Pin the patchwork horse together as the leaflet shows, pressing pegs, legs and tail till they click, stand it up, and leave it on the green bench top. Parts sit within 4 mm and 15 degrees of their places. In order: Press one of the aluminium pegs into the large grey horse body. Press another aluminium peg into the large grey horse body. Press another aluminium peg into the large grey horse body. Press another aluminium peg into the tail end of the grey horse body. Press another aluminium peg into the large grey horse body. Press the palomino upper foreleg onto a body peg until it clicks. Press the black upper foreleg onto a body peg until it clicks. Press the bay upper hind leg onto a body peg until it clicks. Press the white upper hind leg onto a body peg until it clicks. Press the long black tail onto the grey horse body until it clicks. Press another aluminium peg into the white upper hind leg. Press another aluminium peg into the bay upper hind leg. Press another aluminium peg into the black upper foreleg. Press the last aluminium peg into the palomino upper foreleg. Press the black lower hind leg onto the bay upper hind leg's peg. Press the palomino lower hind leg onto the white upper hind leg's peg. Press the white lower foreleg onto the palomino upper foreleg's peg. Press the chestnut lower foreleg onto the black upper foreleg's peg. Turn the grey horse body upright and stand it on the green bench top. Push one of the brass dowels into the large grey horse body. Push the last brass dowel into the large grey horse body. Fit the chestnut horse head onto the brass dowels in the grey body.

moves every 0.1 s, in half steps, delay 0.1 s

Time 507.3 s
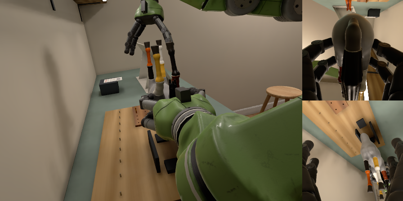C522 R497516402489594467594500467126t518426646i518574646m482574647r482426647e576488415 L507538337486517598401500485058t519537646i518463646m482464646r482536646e587507297

R502460500e496462500 L504458500e494452498
R502460500e496462500 L506458500e494452498
R504458498e498460500 L506458500e494450498
R504462498e498462500 L506460500e492446497
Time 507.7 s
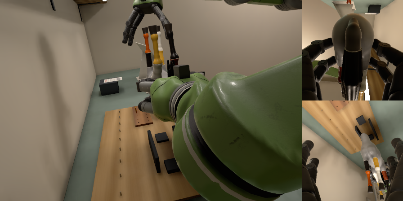C522 R497508402489594467594500467126t518426646i518574646m482574647r482426647e576480415 L506529337486517598401500485058t519537646i518463646m482464646r482536646e587498297

R504472498e498470500 L506470500e488444497
R504484500 L506484500e488462497
R504494500
hold
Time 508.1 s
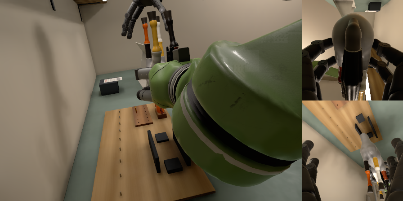C522 R497503402489594467594500467126t518426646i518574646m482574647r482426647e576473415 L507525338486517598401501485058t519537646i518463646m482464646r482536646e586489297

hold
hold
R504498500500502500500t500501501i500499500m500499500r500501500
R500506502500508500500t500508501i500493500m500494500r500506500 L512494501502500494500
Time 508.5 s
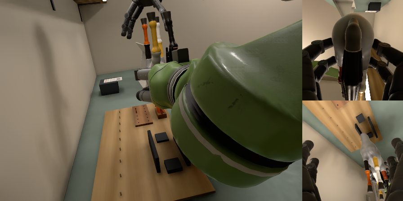C522 R497503402489594467594500467126t518426646i518574646m482574647r482426647e576473415 L506525338486517598401501485058t519537646i518463646m482464646r482536646e586489297

R496516506500514502500t500513500i500488500m500488500r500512500 L520494502503498486500
R491526509500520502500i500488500r500511500 L526494504506496480500
R489534513500526500500t500508499i500489499m500490499r500511499 L534494507506496474500
R485542517500534500500t500506500i500488500m500490500r500511500 L538494507507496468500
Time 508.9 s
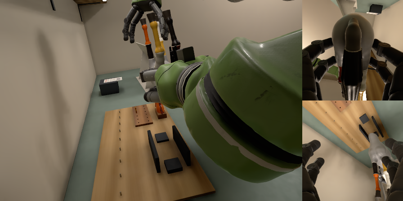C522 R495508404485594469590500456106t518439646i518561647m482562647r482438647e576477415 L510525338486516598402512484058t519537646i518463646m482464646r482536646e590495298

R482548519500538502500i500488500m500489500r500511500 L539496509509496465500
R482550519500538502500t500505500i500487500m500488500r500512500 L539494509509496463500
R480548519500538502500t500506500i500488495m500489499r500511498 L539494511509496463500
R480546519500538502500t500508500i500488491m500489495r500511494 L537492511511496465500
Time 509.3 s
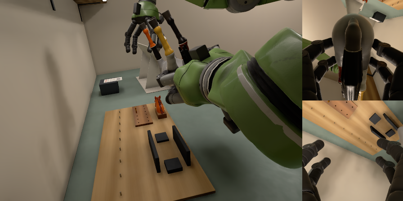C522 R490519408477594474574500433086t518445647i518547646m482550647r482451647e577486416 L518524340486516598410539481058t519537646i518463646m482464646r482536646e599504301

R480548519500538502500t500509500i500487485m500488489r500512488 L537494511511496463500
R480548519500538500500t500509498i500488488m500487485r500513486 L537494513511496463500
R483548517500538500500t500509494i500489492m500489488r500511489 L537494513511496465500
R482548519502538502500t500509490i500490497m500490493r500510494 L537492513511496465500
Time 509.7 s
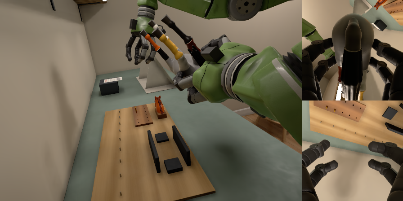C522 R485530412471594481552500415059t518456646i518531632m482533635r482467634e578492416 L525523343487513598425563481058t519537646i518463646m482464646r482536646e607510303

R480548519502538502500t500510488i500489500m500490498r500510498 L537492515511496465500
R481548517500538502500t500511489i500489500m500488499r500512499 L535492515511496463500
R481550517500538502500t500509493i500495500m500489500r500511500 L533492515511496463500
R480548519500538502500t500508497i500495500m500495500r500505500 L533490517513496465500
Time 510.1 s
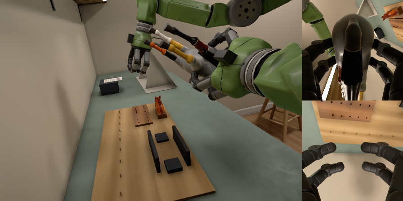C522 R480541417466594491526500404033t518469632i518519631m482521630r482479630e577497415 L532522346486510599446583484058t519537646i518463646m482465646r482536646e615515306

R480548519500538502500t500508499m500496500r500504500 L533490519513496465500
R480548519500538502500t500510500 L533490519513496465500
R480548519500538502500t500503499i500496498m500495498r500504498 L533490519513496465500
R481548517500538500500t500510495i500483490m500483491r500517491 L533490519513496465500
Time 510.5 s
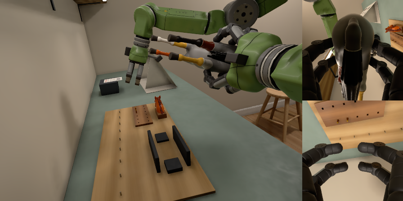C522 R475552421464593500498500400020t518480631i518516631m482516630r482484630e575500415 L539520350484506599471595490058t519537646i518463646m482465646r482536646e622518308

R481546517502536500500t500503500i500501500m500500501r500500501 L531492518513496465500
R483540515502532502500t500507498i500494497m500494497r500506497 L531492518515496465500
R487532511500526502500t500500503i500509505m500508505r500491505 L528490520515496465500
R493520507500518502500 L528490520515496467500
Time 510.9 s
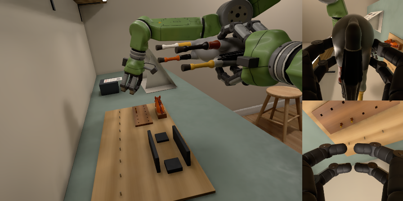C522 R471562425466593510473500404008t518485629i518509628m482509628r482491628e570500414 L545519354482502598498600498058t519537646i518463646m482465646r482536646e630521311

R498512506500512502500m500506503 L528490520515496467500
Rr500497501 L528492522515494465500
R502498500 L526494522515494465500
L526500522515496467500
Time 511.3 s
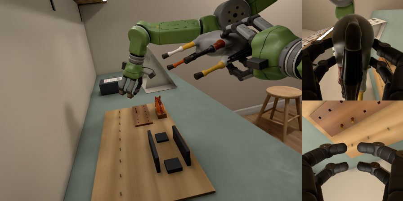C522 R469565426466593512466500406014t518485631i518515630m482515631r482485631e568499414 L550517359478497597525597508058t519537646i518463646m482465646r482536646e638523314

L526504524517496467500
L524506530519496467500
L521506534521496468500
L515512537521496468500
